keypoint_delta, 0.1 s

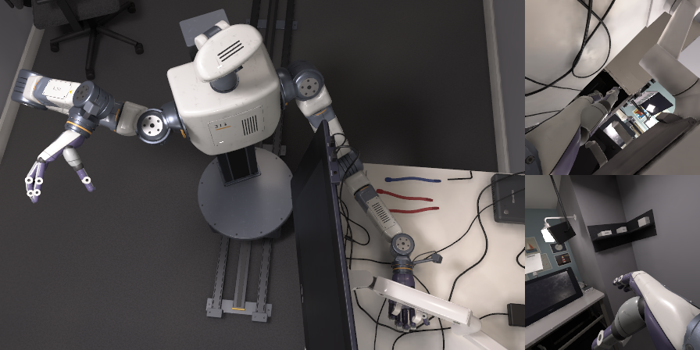R -495 1003 385, 14 46 -87, -88 -35 -33, 96, tips 15 -12 123, 21 106 124, 4 106 125, -13 107 122, -28 104 102. L 350 1434 151, -12 -63 -77, -4 -77 64, 0, tips 64 -96 80, 23 -81 105, 4 -84 111, -13 -79 106, -31 -69 91. Base. Camera 2354, -4 92 38, 100 5 0

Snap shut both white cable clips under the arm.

R500500500 L490492480501500498501500499t500500500i500500501m500500500r500500500l500500500 B500500500
